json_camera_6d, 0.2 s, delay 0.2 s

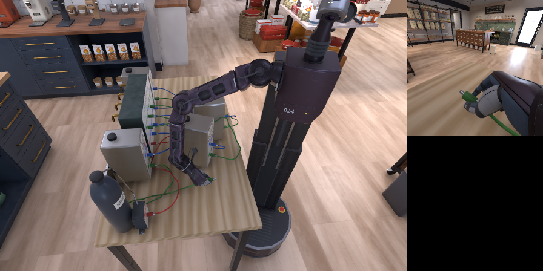R 27 217 1073, 57 38 73, 42 63 -66, 6, tips 16 26 104, 13 51 105, 5 38 53, -8 35 47, -18 35 42. Base. Camera 1830, 0 -70 -71
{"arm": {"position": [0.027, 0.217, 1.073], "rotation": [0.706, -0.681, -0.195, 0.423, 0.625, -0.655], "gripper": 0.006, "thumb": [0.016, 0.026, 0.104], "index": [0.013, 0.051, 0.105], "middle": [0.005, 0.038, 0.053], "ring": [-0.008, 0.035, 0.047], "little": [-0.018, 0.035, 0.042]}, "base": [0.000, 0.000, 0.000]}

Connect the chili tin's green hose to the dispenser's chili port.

{"arm": {"position": [0.025, 0.216, 1.074], "rotation": [0.705, -0.682, -0.194, 0.423, 0.624, -0.657], "gripper": 0.000, "thumb": [0.017, 0.038, 0.100], "index": [0.015, 0.039, 0.100], "middle": [0.005, 0.038, 0.053], "ring": [-0.009, 0.036, 0.046], "little": [-0.018, 0.034, 0.043]}, "base": [0.005, 0.012, -0.003]}
